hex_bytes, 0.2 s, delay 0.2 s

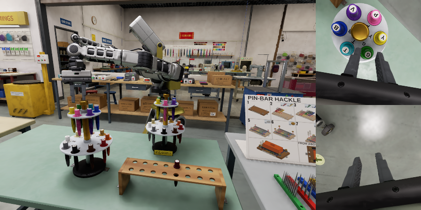R -636 58 1374, 0 100 0, -99 0 -12, 29. L -332 169 693, 10 94 -32, -95 0 -31, 29. Base. Camera 477, 1 26 97, 100 -2 0

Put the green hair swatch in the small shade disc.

800800800800800800BD75B56C37468046A0802BBC800800800
